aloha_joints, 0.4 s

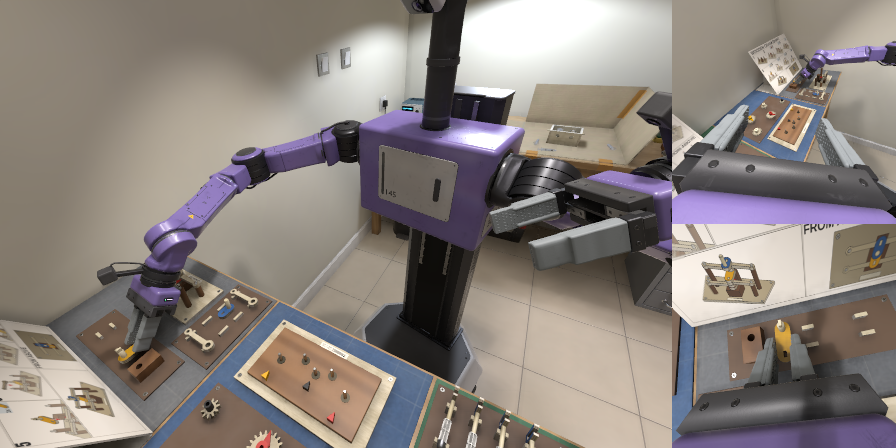R joints 81 42 96 75 48 60 15, 736 -241 33, 65 10 -76, 15 -99 0, 21. L joints 141 113 82 136 106 72 -52, 381 276 325, 65 -69 -32, -76 -57 -29, 94. Torso joints 648. Base. Camera 705 318 537, -57 -59 -57, -68 73 -7
[2.464, 1.970, 1.434, 2.370, 1.841, 1.257, -0.903, 1.00, 1.420, 0.727, 1.672, 1.301, 0.830, 1.055, 0.260, 0.22, 0.648, 0.000, 0.000, 0.000]

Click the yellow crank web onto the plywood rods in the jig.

[2.463, 1.972, 1.433, 2.373, 1.841, 1.256, -0.904, 1.00, 1.466, 1.000, 1.736, 1.588, 0.902, 1.160, 0.148, 0.00, 0.649, 0.000, 0.000, 0.000]
